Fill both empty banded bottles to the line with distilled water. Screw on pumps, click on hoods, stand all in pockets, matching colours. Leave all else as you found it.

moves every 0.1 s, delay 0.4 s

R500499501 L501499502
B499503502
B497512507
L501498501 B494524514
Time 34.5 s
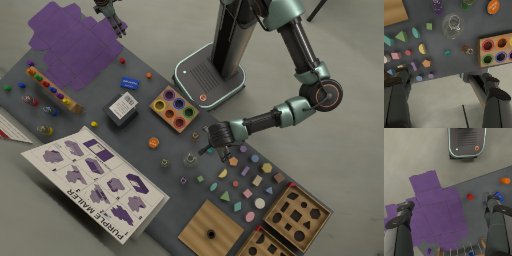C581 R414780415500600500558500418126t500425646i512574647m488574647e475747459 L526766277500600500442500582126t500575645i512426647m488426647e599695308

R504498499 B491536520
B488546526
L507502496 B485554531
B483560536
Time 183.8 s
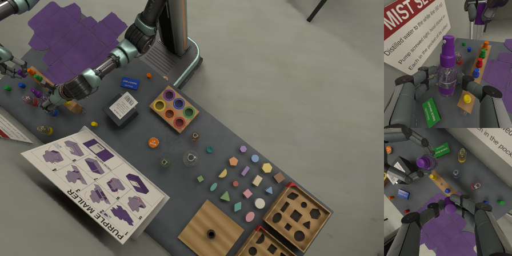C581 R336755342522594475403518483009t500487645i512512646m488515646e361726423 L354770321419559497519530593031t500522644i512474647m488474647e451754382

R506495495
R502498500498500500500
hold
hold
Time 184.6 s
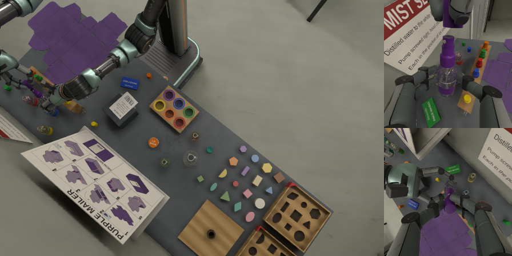C581 R347747330526590466404518477009t500487645i512512646m488515646e367719418 L354770321419559497519530593031t500522644i512474647m488474647e451754382

hold
R500499503
hold
hold
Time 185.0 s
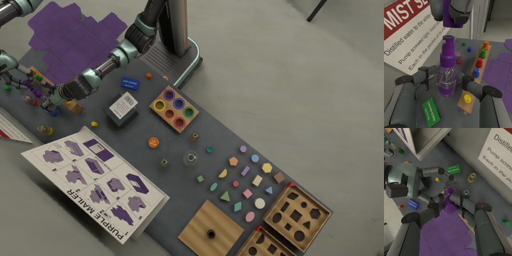C581 R347747330526591466404518476009t500487645i512512646m488515646e367719418 L354770321419559497519530593031t500522644i512474647m488474647e451754382

hold
hold
hold
hold
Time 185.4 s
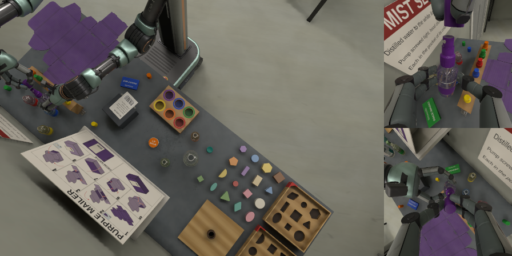C581 R347747330526591466404518477009t500487645i512512646m488515646e366720418 L354770321419559497519530593031t500522644i512474647m488474647e451754382

hold
hold
hold
Rm500474487
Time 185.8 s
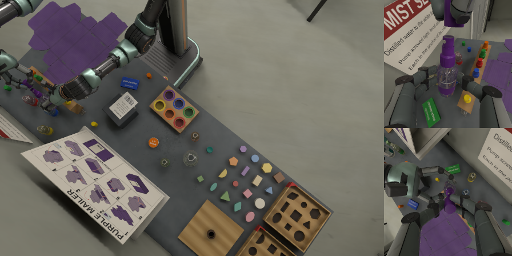C581 R347747330526591466404518477009t500487645i512512646m488515646e366720418 L354770321419559497519530593031t500522644i512474647m488474647e451754382

hold
hold
hold
hold
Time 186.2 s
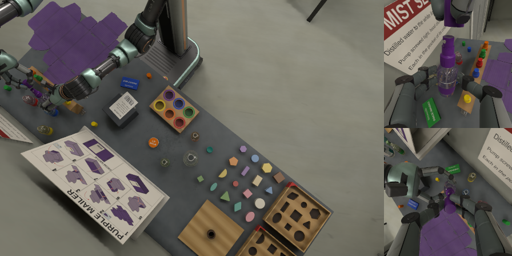C581 R347747330526591466404518477009t500487645i512512646m488515646e366720418 L354770321419559497519530593031t500522644i512474647m488474647e451754382

hold
hold
hold
hold
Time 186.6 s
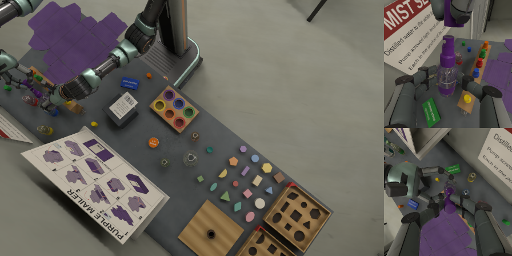C581 R347747330526591466404518477009t500487645i512512646m488515646e366720418 L354770321419559497519530593031t500522644i512474647m488474647e451754382

hold
hold
hold
hold
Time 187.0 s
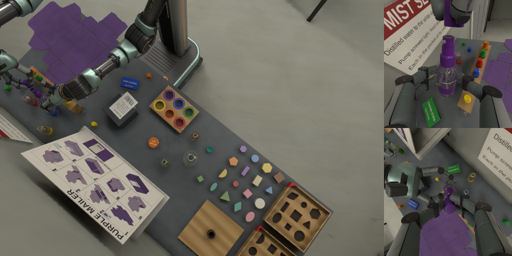C581 R347747330526591466404518477009t500487645i512512646m488515646e366720418 L354770321419559497519530593031t500522644i512474647m488474647e451754382

hold
R501499501501500501500
R501500500
R502500498501501502500
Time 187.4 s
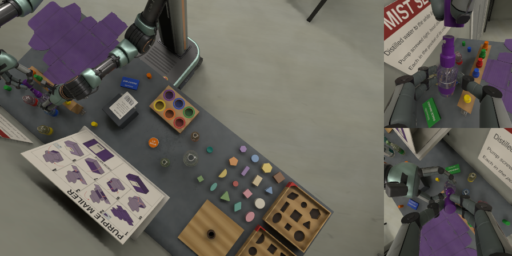C581 R347747330526591466404518477009t500487645i512512646m488515646e366720418 L354770321419559497519530593031t500522644i512474647m488474647e451754382

R502501497502501504500
R502501497
R502502498501500503500
R502503499
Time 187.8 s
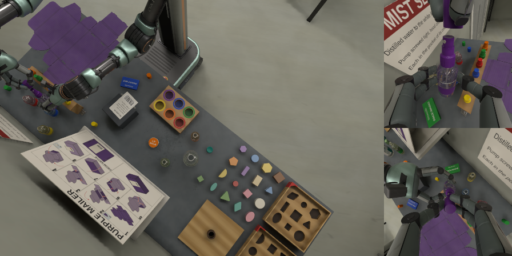C581 R347748330524591467404517477009t500487645i512512646m488515646e367719417 L354770321419559497519530593031t500522644i512474647m488474647e451754382

R502504499
R502504500
R502503500
R502503500
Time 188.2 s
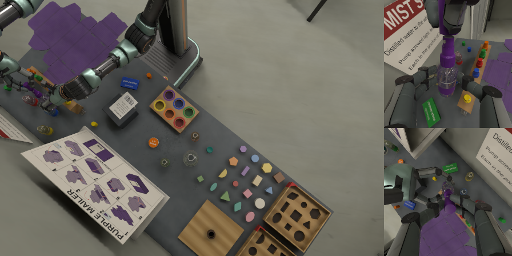C581 R347749328520593469403513478009t500487645i512512646m488515646e368717416 L354770321419559497519530593031t500522644i512474647m488474647e451754382

R502503501
R502501501t500527485m500473486
hold
hold
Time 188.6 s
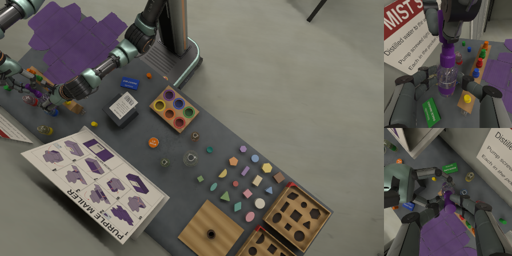C581 R348751327520593469403513478009t500487645i512512646m488515646e368717416 L354770321419559497519530593031t500522644i512474647m488474647e451754382

hold
hold
hold
R501500502
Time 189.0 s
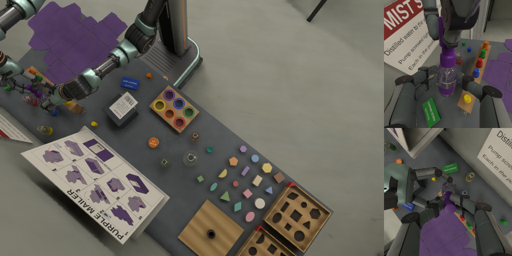C581 R348751327520593469403513478009t500487645i512511646m488515646e369717416 L354770321419559497519530593031t500522644i512474647m488474647e451754382

R501502501
R502503501
R502504500
R503504500
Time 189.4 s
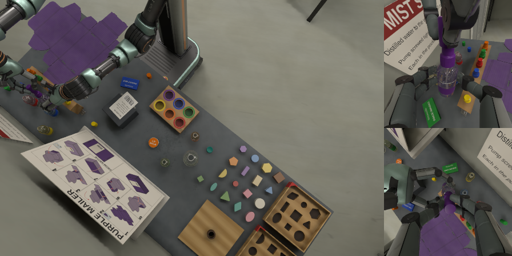C581 R348751327520593469403513478009t500487645i512511646m488515646e369717416 L354770321419559497519530593031t500522644i512474647m488474647e451754382

R503505500
R503506500
R503507500
R504506500
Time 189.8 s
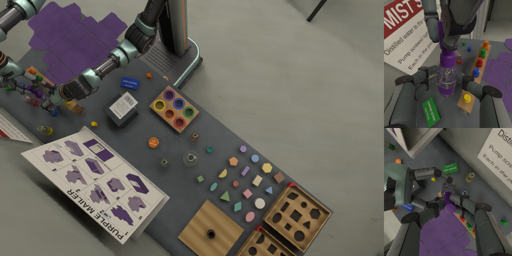C581 R348753326520593469403513478009t500487645i512511646m488515646e369717416 L354770321419559497519530593031t500522644i512474647m488474647e451754382

R503505500
R502503501
R502504501
R503505501
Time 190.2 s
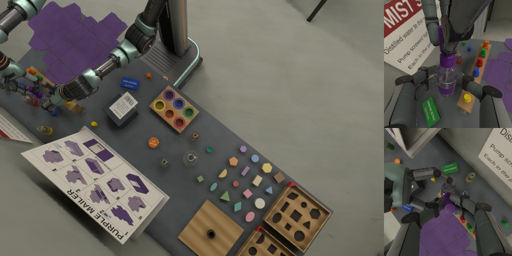C581 R349755326520593469403513478009t500487645i512511646m488515646e369717416 L354770321419559497519530593031t500522644i512474647m488474647e451754382

R503505500
R503506500
R503506500
R503507500
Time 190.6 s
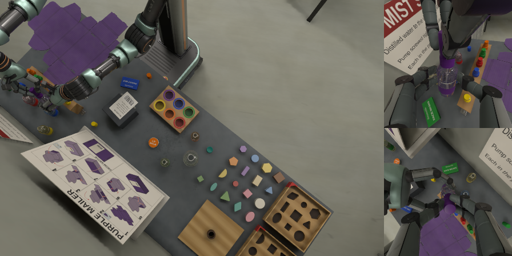C581 R349756325520593468403513478009t500487645i512511646m488515646e369717416 L354771321419559497519530594031t500522644i512474647m488475647e451754382

R504507500
R504508500
R504509500
R501499502500500500500 L501499501500500500500
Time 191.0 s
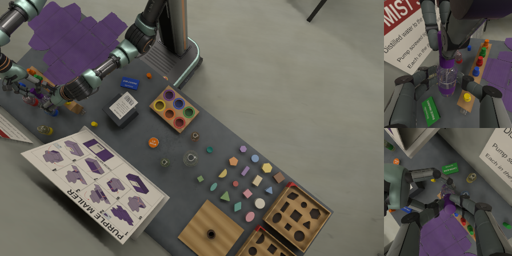C581 R349757325520593468403513478009t500487645i512511646m488515646e369717416 L354771321420560497519530594031t500522644i512474647m488474647e451754382

R501498504t500529483i500479489m500476489
L501497502
hold
hold
